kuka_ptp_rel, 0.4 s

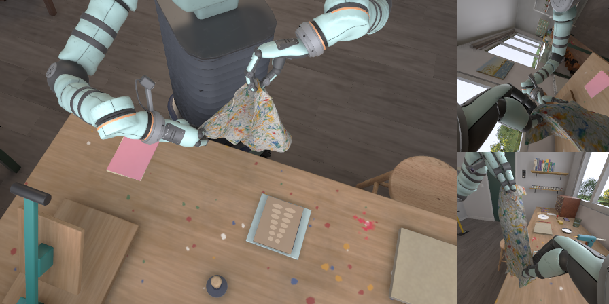R joints 39 59 -3 99 133 -98 42, 485 -248 258, -34 54 -77, 85 53 -1, 0, tips 12 31 106, 14 43 105, 3 42 106. L joints 85 22 -33 82 117 -77 -28, 502 -129 377, 24 -50 -83, 37 84 -39, 0, tips 13 -33 103, 16 -46 105, 3 -45 105. Torso joints 218. Camera 888 -377 968, -41 20 -89, 42 91 1

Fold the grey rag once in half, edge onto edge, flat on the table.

R: PTP_REL {A1 6.43, A2 2.42, A3 -2.00, A4 -5.89, A5 -6.28, A6 -3.36, A7 -3.80}
L: PTP_REL {A1 0.38, A2 3.59, A3 -6.62, A4 11.22, A5 -23.94, A6 6.79, A7 29.75}
